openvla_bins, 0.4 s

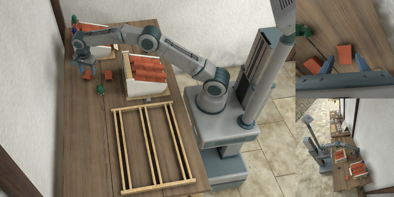R -331 -147 1547, 0 62 79, -95 -26 20, 59. Base. Camera 1169, 1 -62 -79

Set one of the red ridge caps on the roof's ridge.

127 138 140 128 128 128 138 128 128 128
